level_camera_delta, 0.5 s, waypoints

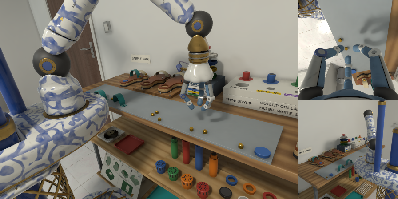R 139 272 542, 0 100 1, 100 0 4, 27, tips 0 -21 147, 19 11 147, -19 11 147. Base. Camera 370, -4 40 92, 99 10 0

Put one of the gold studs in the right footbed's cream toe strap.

R517553457499498500500t500501499i500500500m500500500 B500500500
